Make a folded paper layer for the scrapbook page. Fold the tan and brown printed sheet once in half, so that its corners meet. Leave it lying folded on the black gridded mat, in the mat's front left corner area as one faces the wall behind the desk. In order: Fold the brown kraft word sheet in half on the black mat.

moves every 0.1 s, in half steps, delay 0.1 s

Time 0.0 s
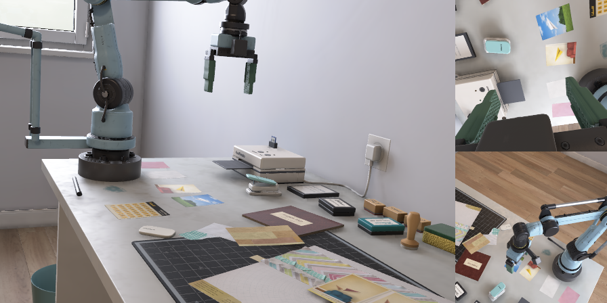C510 R503524576500600500409500458094

hold
R502502493
R506506479
R510510463500502500500
R515514449500504500500
R520520431502504499500
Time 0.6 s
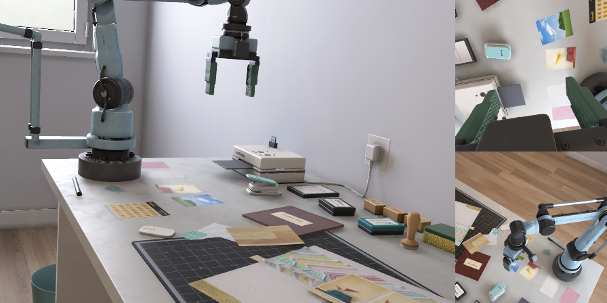C510 R504525571500600500409500458094

R526526416500504497500
R529530403499506498500
R529534395499506498500
R530538392499506498500
R531542391500506497500
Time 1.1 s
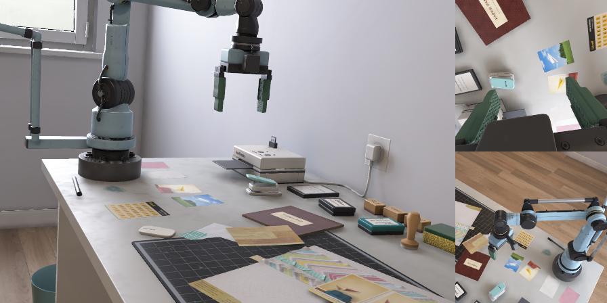C510 R511533549501600501407502462094

R531544393499506498500
R532548395499506498500
R531554396499508498500
R530558399500508497500
R528562406500506497500
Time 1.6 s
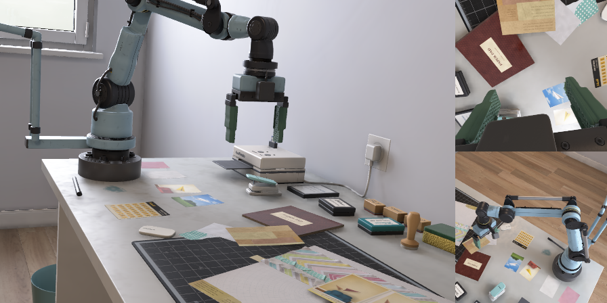C510 R518545522503600501405503468094

R525566411500506497500
R521570422499506498500
R519570435499506498500
R516568450
R512564464499504498500
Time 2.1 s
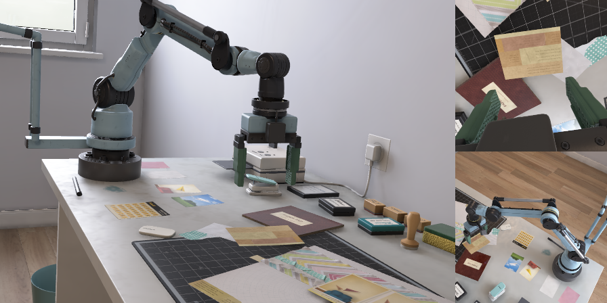C510 R524561503504600501404504473094

R508558478
R504550486500504500500
R502538493
R502528496
R502518499
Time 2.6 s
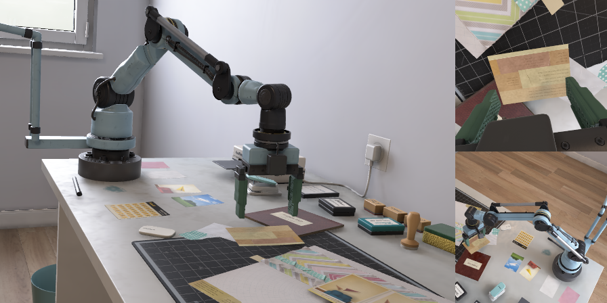C510 R525574498504600501403504475094

R500508500
hold
hold
R500502500
R499518498500500497500
R499532496
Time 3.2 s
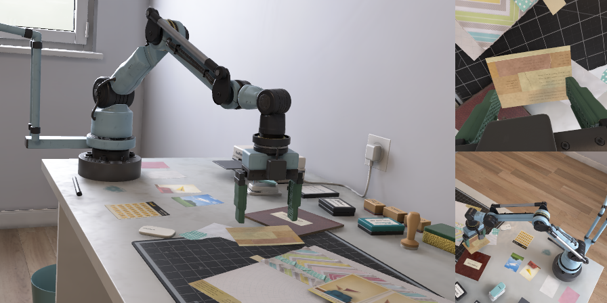C510 R525576498504600501403504475094

R499534496
R502528499
R500520500
R500516500
R500512500
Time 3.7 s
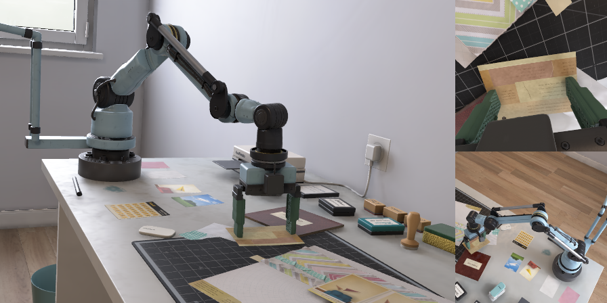C510 R525583498506600501403506475094

R500514500
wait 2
R501516502
R503520500500500497492
R505520503
R508520504500500497490
R511520504
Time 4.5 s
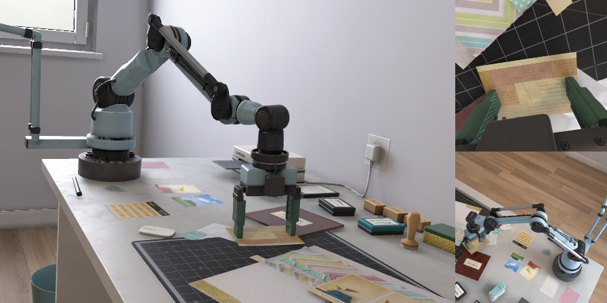C510 R525583498504600501403504475094

R514520504500500497490
R511518504500500497490
R511516504
R507514502
R508512504500500500493
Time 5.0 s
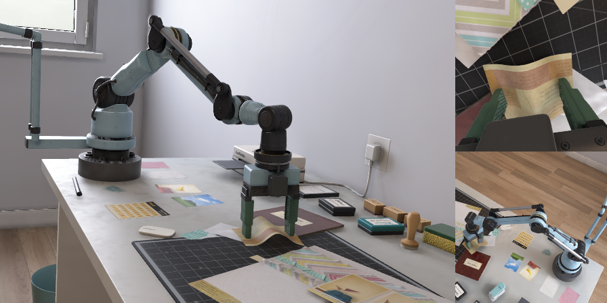C510 R527583498505600501403505475075

R510508502
R506506501500500500497
R504504502498500501500
R503502500498500501496
R504500502
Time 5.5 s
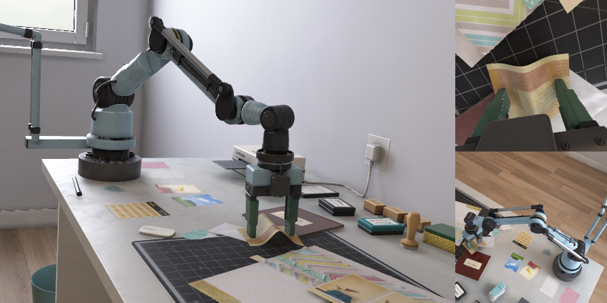C510 R528583499505600501403505475062

R501498502500500503495
R500496500
R499496498500500503495
R497496500
R496496501498500501495
